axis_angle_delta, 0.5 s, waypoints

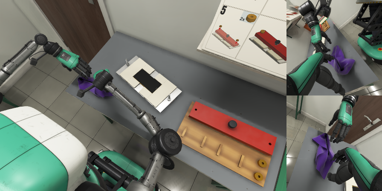R 466 201 65, 4 -1 -100, 45 89 1, 44, tips 15 18 124, 21 76 126, 4 76 125, -13 77 122, -27 79 109. L 456 368 81, 4 -1 -100, -8 100 -1, 96, tips 15 12 123, 21 -104 125, 4 -106 126, -13 -107 121, -28 -104 102. Base. Camera 250 -245 783, 33 31 -89, 52 -85 -10

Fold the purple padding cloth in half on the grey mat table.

right position: -0.1 1.0 -3.2; rotation: 0.84 0.32 0.44 0.4; gripper: 4.3; thumb: 0.0 0.0 0.0; index: 0.0 0.0 0.0; middle: 0.0 0.0 0.0; ring: 0.0 0.0 0.0; little: 0.0 0.0 0.0
left position: 0.0 0.0 0.0; rotation: 0.35 0.92 0.18 0.3; thumb: 0.0 -0.1 0.0; index: 0.0 -0.2 0.0; middle: 0.0 0.0 0.0; ring: 0.0 0.0 0.0; little: 0.0 0.0 0.0
base: 0.0 0.0 0.0
